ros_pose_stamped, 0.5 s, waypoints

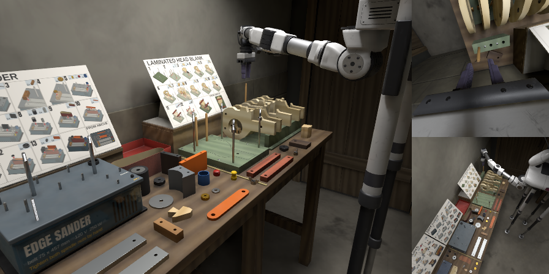R 865 -291 1055, -1 0 -100, -5 100 0, 34. Base. Camera -13 995 1248, 64 -69 -33, -74 -67 -2
pose: {position: {x: 0.8654, y: -0.2908, z: 1.0547}, orientation: {x: 0.024, y: -1.000, z: -0.002, w: 0.007}}
gripper: {position: 0.0339}
base: {forward: 0.0000, left: 0.0000, turn_left: 0.000}

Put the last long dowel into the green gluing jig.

pose: {position: {x: 0.8678, y: -0.2968, z: 0.9880}, orientation: {x: 0.024, y: -1.000, z: -0.001, w: 0.003}}
base: {forward: -0.0001, left: 0.0000, turn_left: 0.000}
